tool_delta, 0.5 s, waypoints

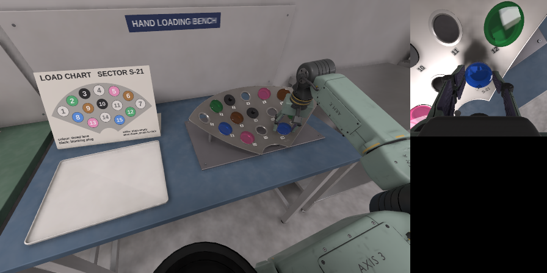R 327 404 504, 8 97 24, 94 0 -33, 56. Base. Head 0 42. Camera 1335, 0 67 74, 100 0 0

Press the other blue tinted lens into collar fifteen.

R500500515500500500491 B500500500
